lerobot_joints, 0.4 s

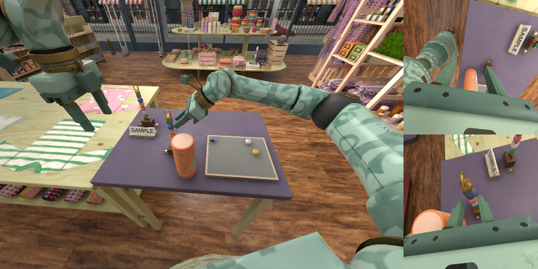R joints 86 35 -82 95 -97 59 -37, 524 -24 1149, 19 69 -70, 96 -26 0, 29. L joints 108 37 -82 96 -125 134 83, 450 176 1257, -1 0 -100, 94 -34 -1, 60. Torso joints 430. Base. Camera 117 -19 1471, 70 -16 -70, -23 -97 0
{"right_j1.pos": 85.6, "right_j2.pos": 35.1, "right_j3.pos": -81.8, "right_j4.pos": 94.6, "right_j5.pos": -97.3, "right_j6.pos": 59.4, "right_j7.pos": -36.5, "right_grip.pos": 27, "left_j1.pos": 108.3, "left_j2.pos": 37.1, "left_j3.pos": -82.0, "left_j4.pos": 96.3, "left_j5.pos": -124.8, "left_j6.pos": 133.7, "left_j7.pos": 83.0, "left_grip.pos": 55, "t1.pos": 430.0, "forward.pos": 0.0, "left.pos": 0.0, "turn_left.pos": 0.0}

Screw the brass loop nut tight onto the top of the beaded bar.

{"right_j1.pos": 85.9, "right_j2.pos": 32.0, "right_j3.pos": -82.2, "right_j4.pos": 92.6, "right_j5.pos": -98.7, "right_j6.pos": 58.7, "right_j7.pos": -34.2, "right_grip.pos": 26, "left_j1.pos": 108.3, "left_j2.pos": 37.1, "left_j3.pos": -82.0, "left_j4.pos": 96.3, "left_j5.pos": -124.9, "left_j6.pos": 133.7, "left_j7.pos": 83.0, "left_grip.pos": 55, "t1.pos": 430.0, "forward.pos": -0.1, "left.pos": 0.0, "turn_left.pos": 0.0}
